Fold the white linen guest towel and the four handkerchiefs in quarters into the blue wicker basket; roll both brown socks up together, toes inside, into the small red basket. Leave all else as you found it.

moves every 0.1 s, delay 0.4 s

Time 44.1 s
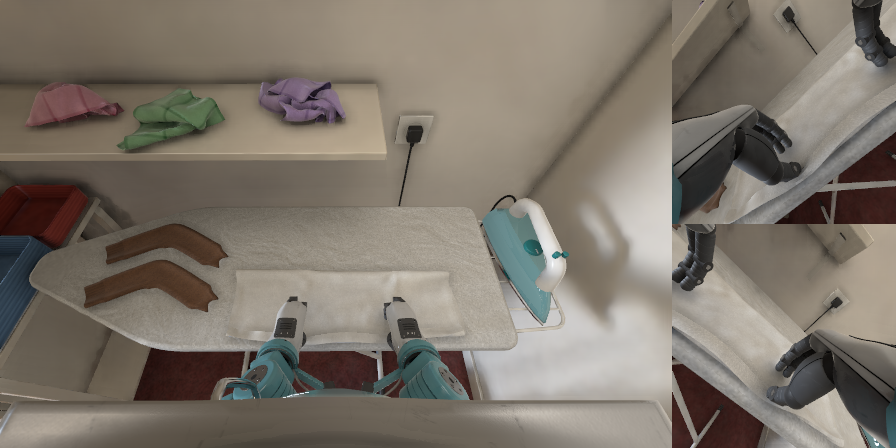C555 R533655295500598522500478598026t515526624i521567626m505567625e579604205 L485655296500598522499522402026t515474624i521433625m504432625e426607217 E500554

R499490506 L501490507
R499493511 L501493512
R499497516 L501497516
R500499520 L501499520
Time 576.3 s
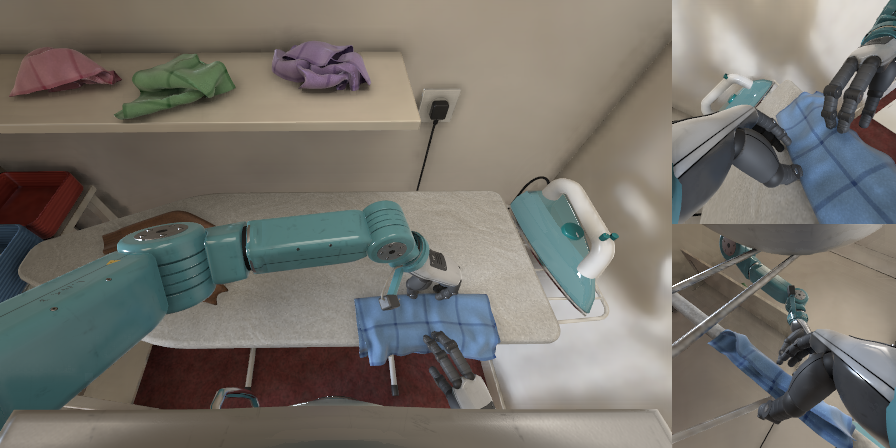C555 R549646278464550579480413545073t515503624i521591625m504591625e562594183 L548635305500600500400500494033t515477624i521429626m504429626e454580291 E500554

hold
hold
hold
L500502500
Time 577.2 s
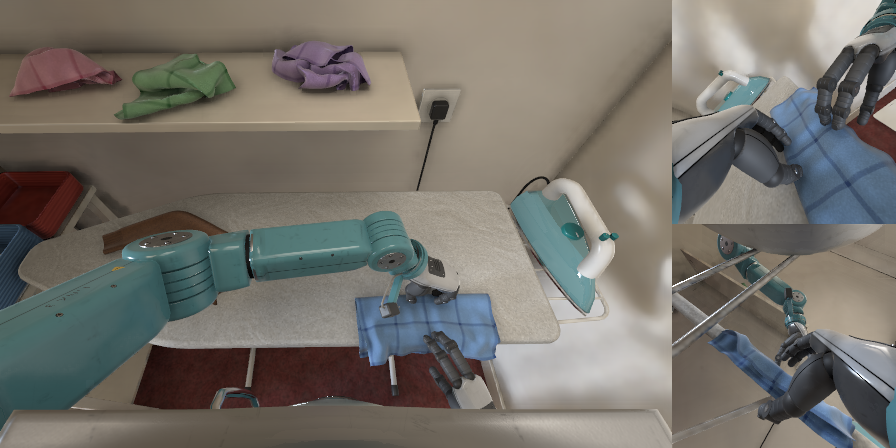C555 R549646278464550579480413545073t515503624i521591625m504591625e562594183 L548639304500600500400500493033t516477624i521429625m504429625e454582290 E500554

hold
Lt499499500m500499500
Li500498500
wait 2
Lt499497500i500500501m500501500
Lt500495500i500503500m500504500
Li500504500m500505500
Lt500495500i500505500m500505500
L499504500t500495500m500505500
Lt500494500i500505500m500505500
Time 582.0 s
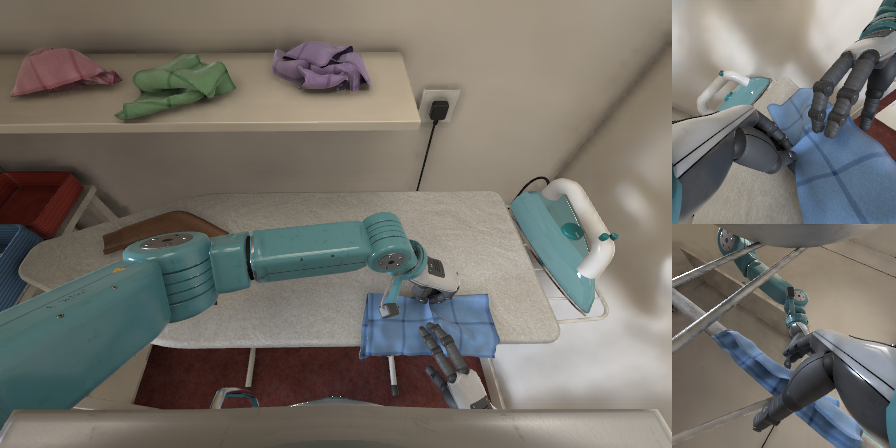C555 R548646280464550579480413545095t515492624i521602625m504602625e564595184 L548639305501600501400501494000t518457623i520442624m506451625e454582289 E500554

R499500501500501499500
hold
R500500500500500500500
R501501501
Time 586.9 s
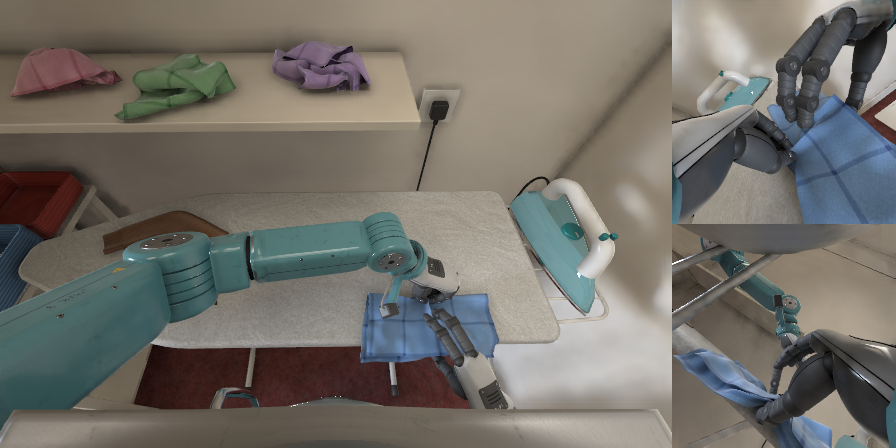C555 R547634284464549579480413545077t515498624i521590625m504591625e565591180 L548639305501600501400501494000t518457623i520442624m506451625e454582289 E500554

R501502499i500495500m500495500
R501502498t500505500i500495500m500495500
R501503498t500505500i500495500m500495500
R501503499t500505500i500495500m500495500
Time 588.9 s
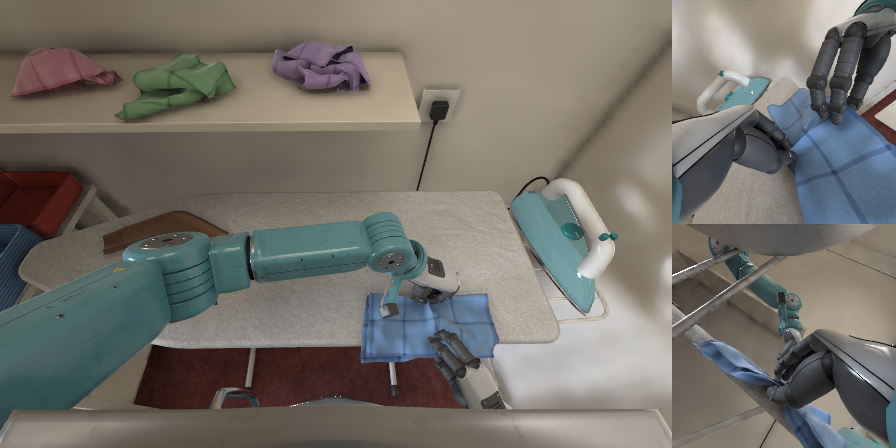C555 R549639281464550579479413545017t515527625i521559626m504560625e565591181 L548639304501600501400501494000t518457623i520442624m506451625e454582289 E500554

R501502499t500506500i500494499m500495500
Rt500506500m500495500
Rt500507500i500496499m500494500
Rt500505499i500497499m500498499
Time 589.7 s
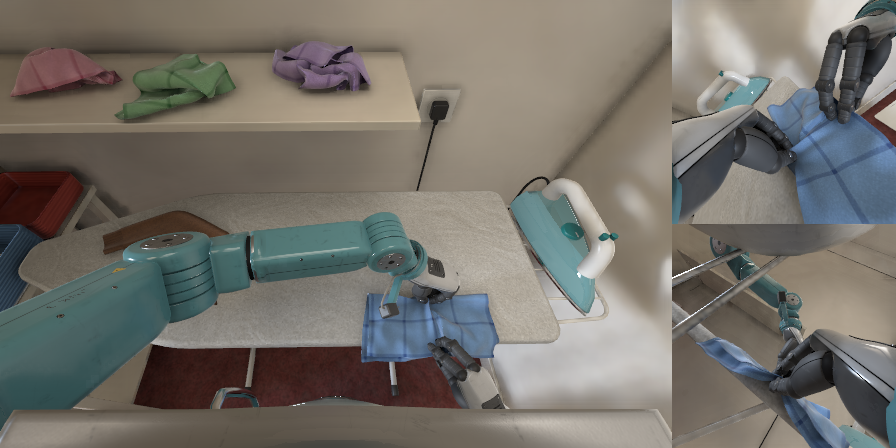C555 R549640280464550579479413545000t515536626i522551626m504551627e565592181 L548639304501600501400501494000t518457623i520442624m506451625e454582289 E500554

hold
Rt504536483
hold
hold
hold
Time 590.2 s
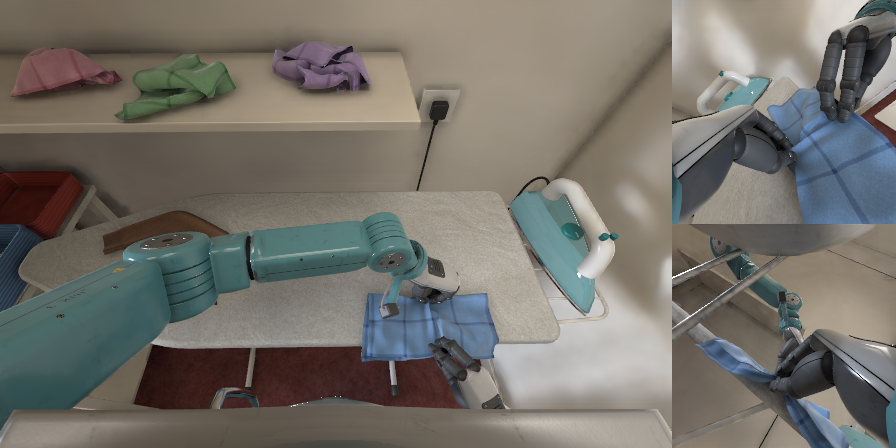C555 R549640280464550579479413545000t515536625i521549625m505551626e565592181 L548639304501600501400501494000t518457623i520442624m506451625e454582289 E500554

R500497500499499500500 L499501500
R500493500 L499498500499499501500
R500489501499498499500 L499493500499498501500
R500485501498497499500 L500487500499498501500
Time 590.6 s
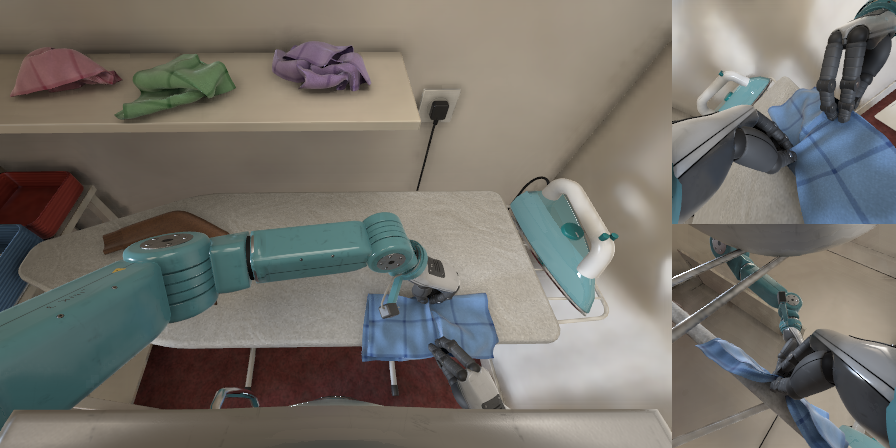C555 R549640280464550579479413545000t514537625i521549625m505551626e565592181 L548639304501600501400501494000t518457623i520442624m506451625e454582289 E500554

R500481501496497498500 L500483501500497500500
R500479503494498497500e518487489 L500481502500497500500e497489509
R500478503494498497500e523486490 L499480503500498500500e497483513
R500478504494498497500m500487493 L500480504500498500500e498485511
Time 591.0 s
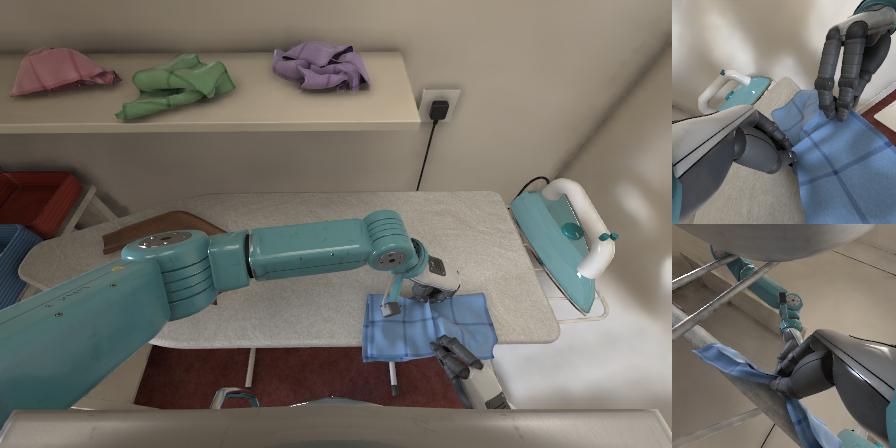C555 R549637280463552577477415547000t515537625i521550625m505550626e567590179 L548637304500600500400500492000t518457623i520442624m506451625e454582290 E500554

R501480505494498497500 L499481505
R501483505495498498500 L499484505500498500500
R501487504497499498500 L499488504
R501492503498499499500i497477488 L499491503
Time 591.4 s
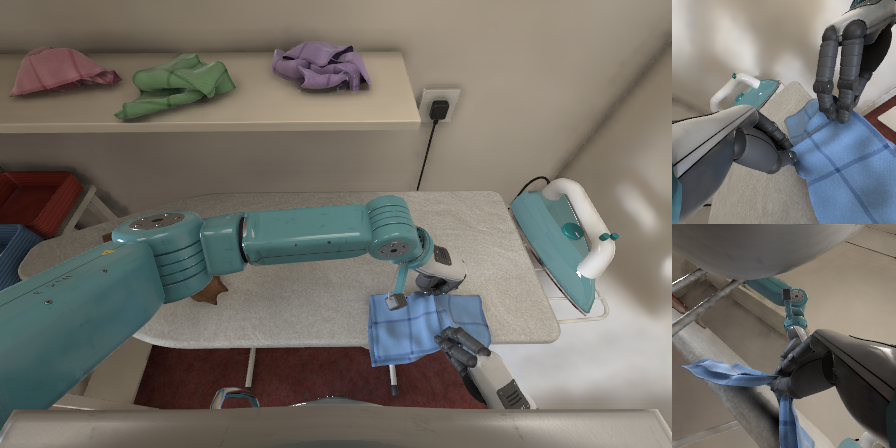C555 R549629281462559572473419552000t514537625i521549625m505550626e574585175 L548630305500600500401500488000t518457623i520442624m506451625e453577293 E500554

R500496501
L500499502
L500500501
hold
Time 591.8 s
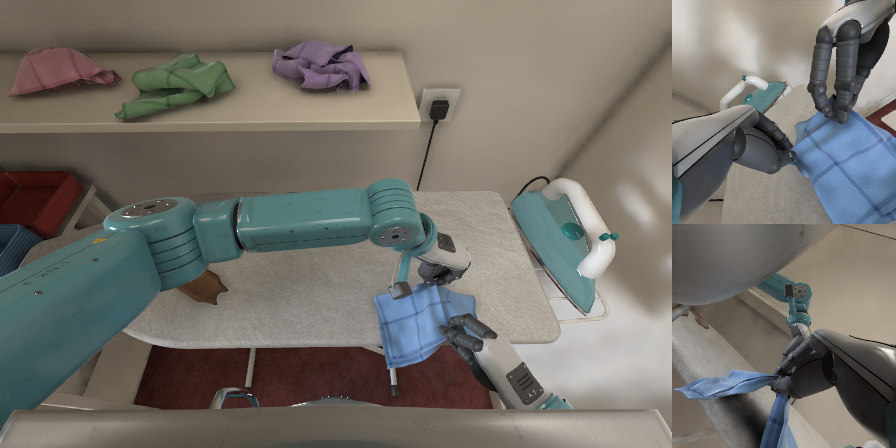C555 R550621283463566566468424557000t514538625i521549625m502548625e585581174 L548622307500600500401500486000t518456623i520442624m506451625e452574296 E500554

hold
R501499500e495499498 L500499501
R501493500e479498496 L500493501e501499495
R500486499e466495494 L500485500e502496491
R500479499e464490495 L499479499e502490491
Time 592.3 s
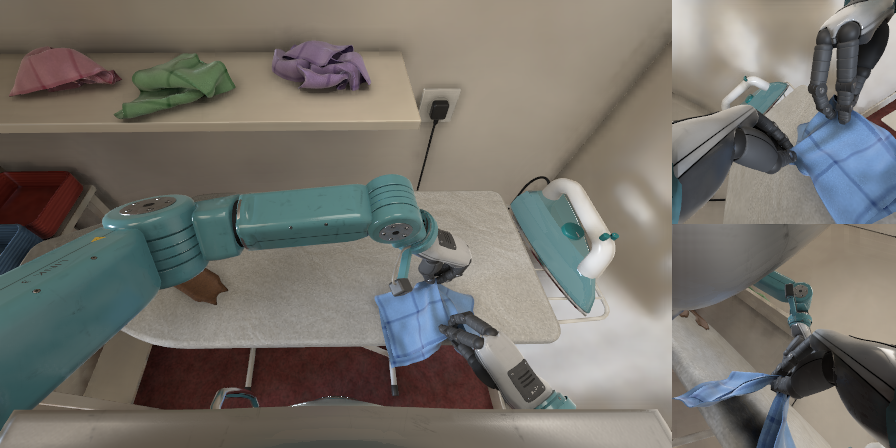C555 R550621283462566565468425557000t514538625i522549625m502548625e587580175 L548621307500600500401500486000t518456623i520442624m506451625e452573296 E500554

R500474499e470486497 L499474500e502486492
R500475500e478484498 L500475501e503485492
R500478500e484484500 L501478500e503484493
R500480499e487484500 L501480500e503484494
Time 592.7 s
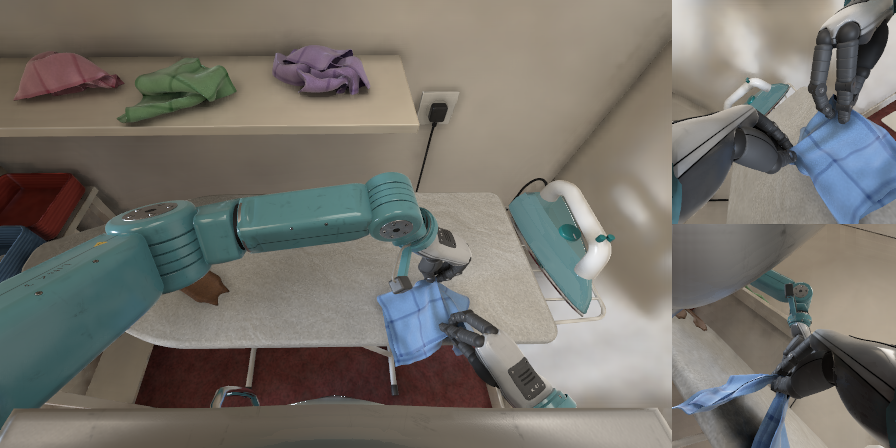C555 R550620284463566565468425557000t514538625i522549625m502548625e579582174 L548621308500600500401500486000t518456623i520442624m506451625e453575295 E500554

R500481499e488484500 L500481500e502485494
R501481500e488484501 L499482501e502486493
R500485500e487484503 L500485501e503487491
R500492500e489489503 L500492501e503493491
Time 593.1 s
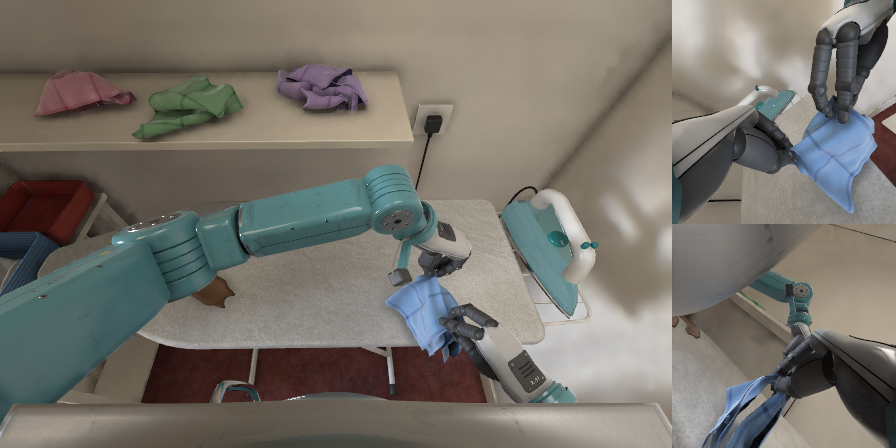C555 R550619286462566565468425557000t514538625i522549625m502548625e568585175 L548620309500600500401500486000t518456623i520442624m506451625e454578293 E500554

Re493496501
hold
hold
R500499499
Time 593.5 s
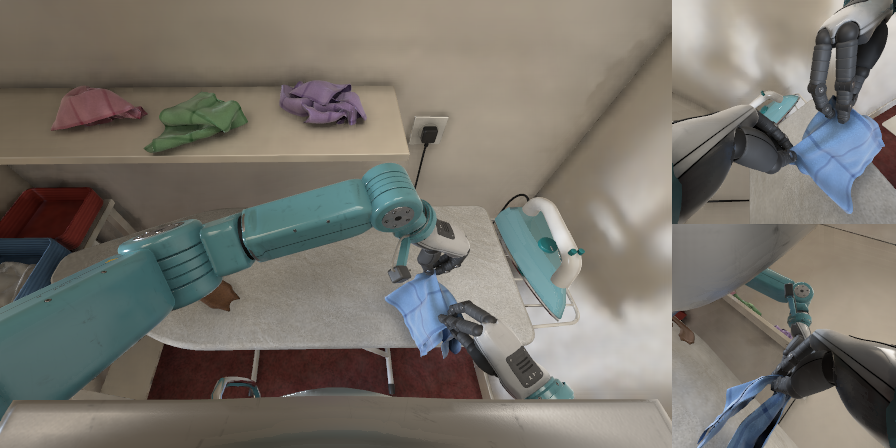C555 R550620287463566565468425557000t514538625i522549625m502548625e563588177 L548621311500600500401500486000t518456623i520442624m506451625e455580291 E500554

hold
L500499500
hold
hold
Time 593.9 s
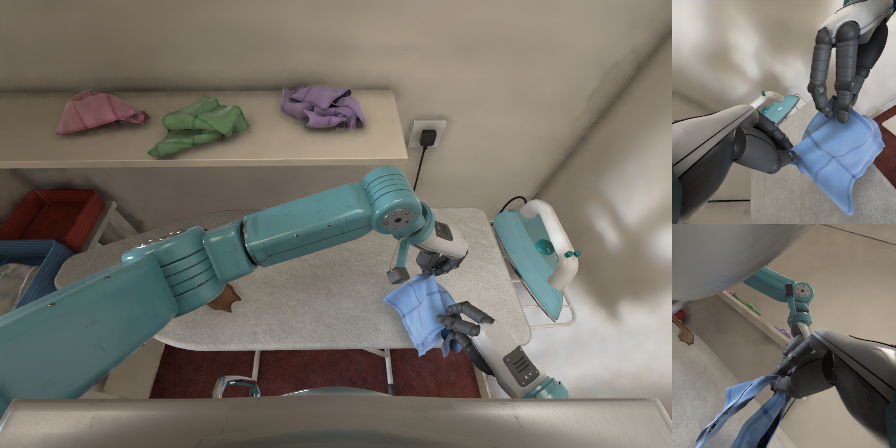C555 R550621288463566565468425557000t514538625i522549625m502548625e561588178 L547622311499600500401499486000t518456623i520442624m506451625e455582290 E500554

hold
hold
hold
hold
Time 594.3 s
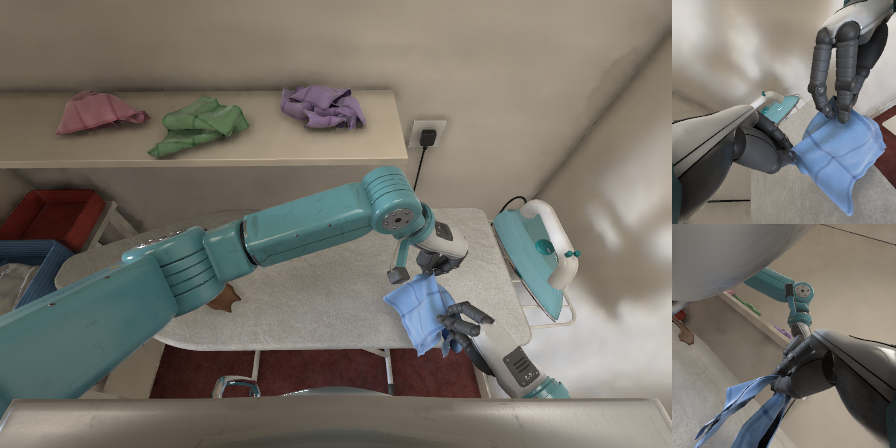C555 R550621287463566565468425557000t514538625i522549625m502548625e561588178 L547622311499600500401499486000t518456623i520442624m506451625e455582290 E500554

hold
hold
hold
hold
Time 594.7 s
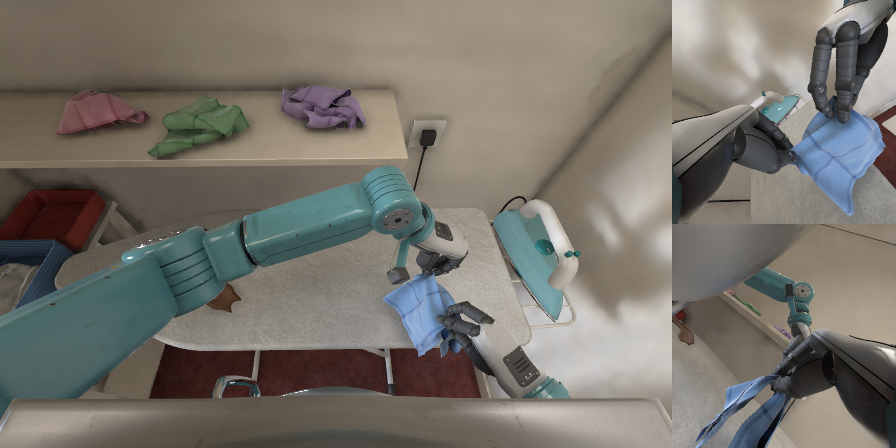C555 R550621287463566565468425557000t514538625i522549625m502548625e561588178 L547622311499600500401499486000t518456623i520442624m506451625e455582290 E500554

hold
hold
hold
R497499501499499499500 L496499502500498500500
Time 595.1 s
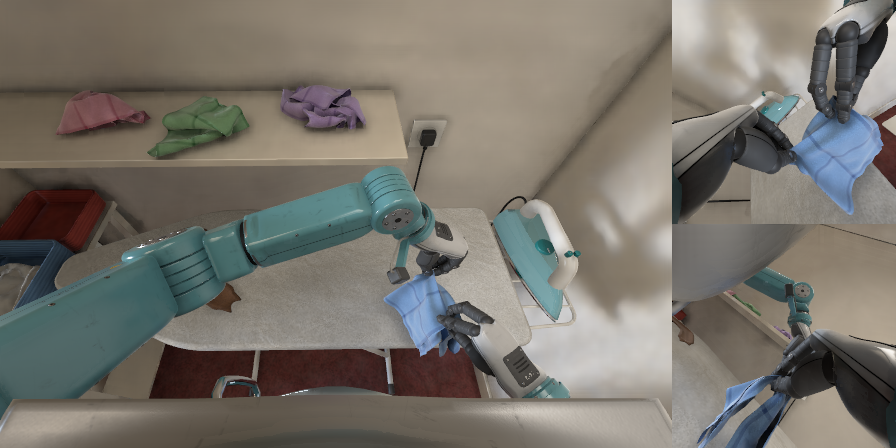C555 R550621287463566565468425557000t514538625i522549625m502548625e561588178 L547622311499600500401499486000t518456623i520442624m506451625e455582290 E500554

R494499503498497498500e517500500 L491498503500496500500e490497504
R489499506497495497500e531501502 L485498505500495500500e483494507
R485499508495494497500e541503507 L480498507500494500500e478496505
R481499510494492496500e546505513 L475498508500492500500
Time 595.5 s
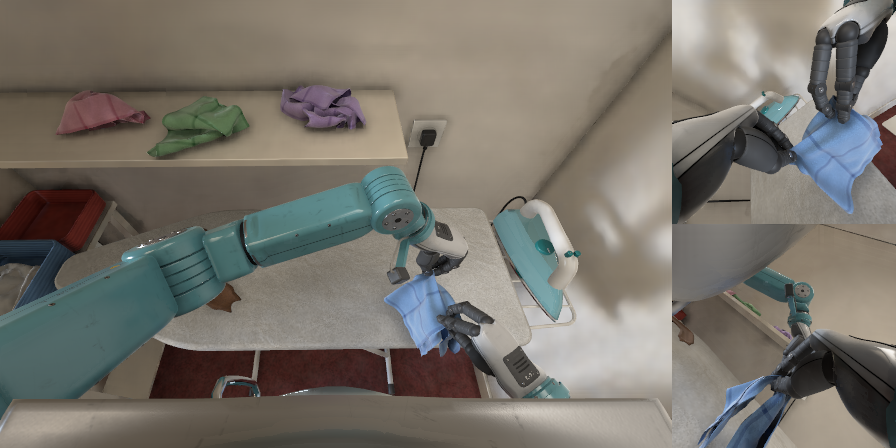C555 R550621287463566565468425557000t514538625i522549625m502548625e561588178 L547622311499600500401499486000t518456623i520442624m506451625e455582290 E500554

R477498510494491496500e539509520 L471497509500490499500
R475497510495491496500 L468497508500490499500
R474497510495490495500 L466498507500490500500
R472497510495490495500 L464497507500490500500e471506491
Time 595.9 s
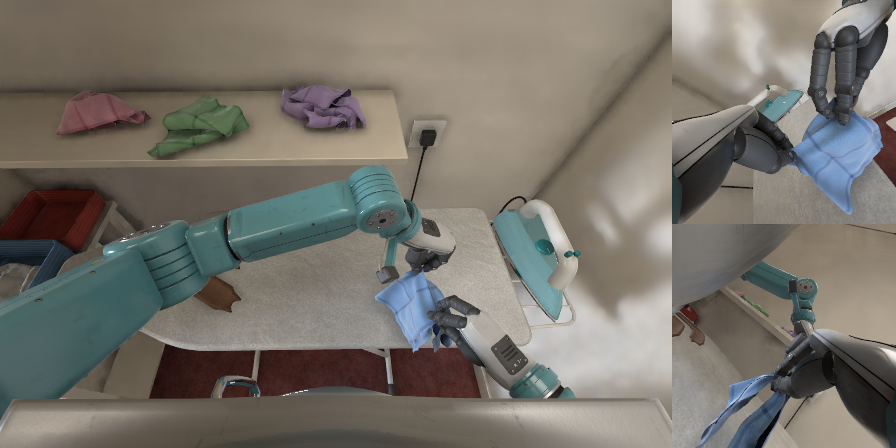C555 R546621289461569561462428558000t514538625i522549625m502548625e573589180 L543622313499600500402499480000t518456623i520442624m506451625e449581292 E500554

R472497510495490495500 L463498507500490500500
R471497509495490494500e496518532 L463498507500490500500
R469497509495490494500e497517535 L462498506499490501500
R469497509495490495500e494516536 L461498505499490501500
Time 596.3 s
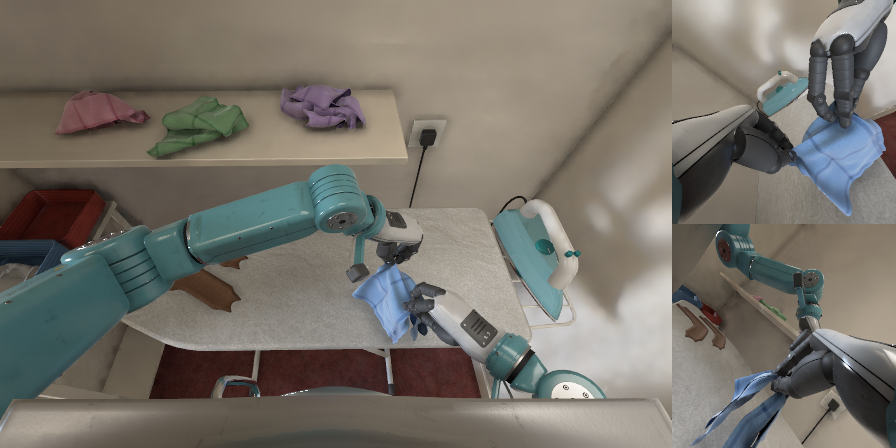C555 R536621293459576549450436558000t514538625i522549625m502548625e583595189 L530620316500600500406500467000t518456623i520442624m506451625e436582290 E500554

R468497507495490495500e497514539 L461498504500490500500
R468498505495490494500e499512540 L461498502500490500500
R468499505496490494500e499510541 L461499501500490500500
R468499504496491494500e496507541 L462499501500491500500
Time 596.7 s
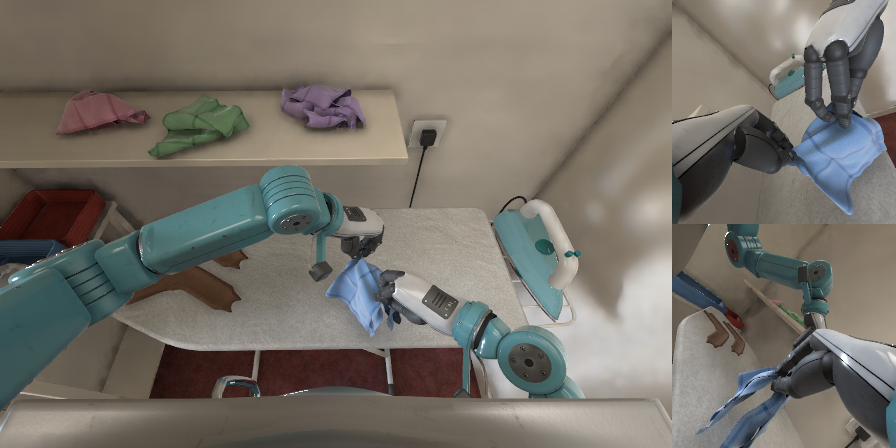C555 R522620298459584536435445553000t514538625i522549625m502548625e580603203 L512620319500600500413500451000t518456623i520442624m506451625e423584286 E500554

R468499503496491494500e497504543 L462499500500491500500
R467499503497490494500e498502546 L461500499500491501500
R468500502497490494500e498499548 L461500499500490501500
R470500501497492494500e496496544 L465499498500491500500
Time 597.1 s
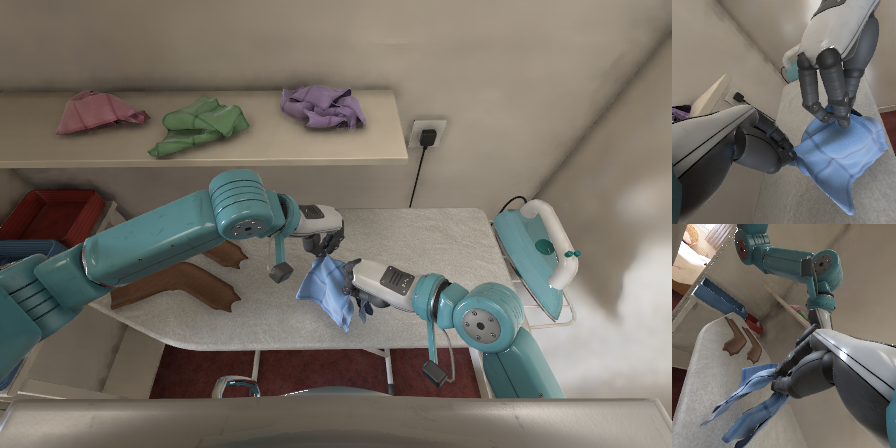C555 R508619301462589525424455546000t514538625i522549625m502548625e578608220 L496619320500600500421500439000t518456623i520442624m506451625e410583279 E500554

R474500501497493495500e494495537 L470499498500493500500
R481500500497494496500e494495528 L477499498500495500500
R487500499498496497500e496496519 L484499499500496500500
R494500499 L491499499
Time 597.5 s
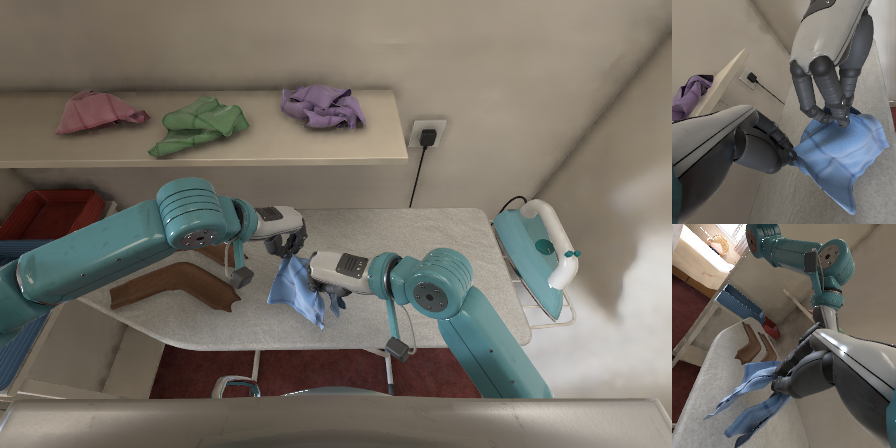C555 R495619302468593516414464537000t513538625i522549625m502548625e576609239 L480619319500600500430500429000t519456623i520442624m506451625e397580271 E500554

hold
R500501498500499500500
hold
hold
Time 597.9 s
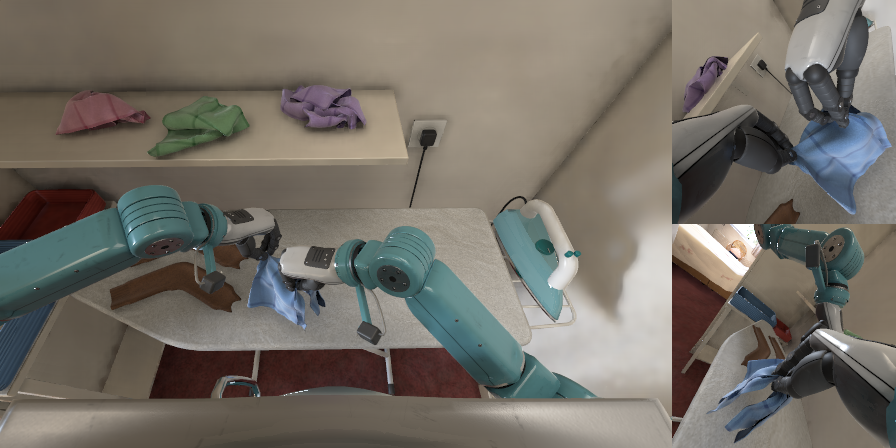C555 R486619303473596510410471531000t513539625i522549625m502548626e574607252 L470619318500600500436500423000t519456623i520442624m506451625e390576265 E500554

R501500499
B500501501
B499508506
B497520516
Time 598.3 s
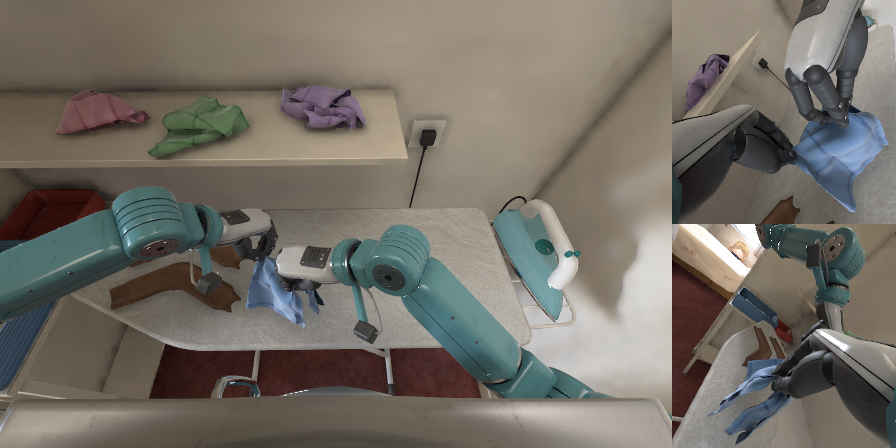C555 R485619303473596510409471530000t513539625i522549625m502548626e573607252 L469619318500600500436500423000t519456623i520442624m506451625e389576265 E500554

B496532526
B494543534
L497500501 B492552541
B491557546
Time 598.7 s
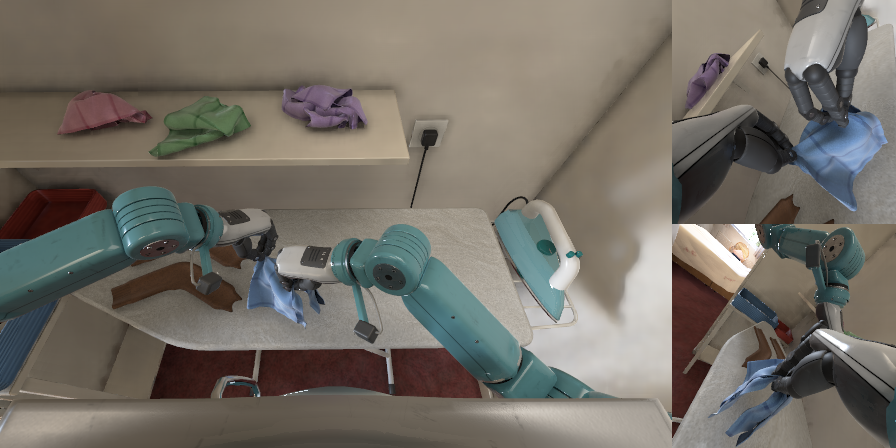C555 R485619303472596510409470530000t513539625i522549625m502548626e572607252 L469619318500600500436500423000t519456623i520442624m506451625e388576264 E500554

B491559548
B491559547
B492555544
B493549539
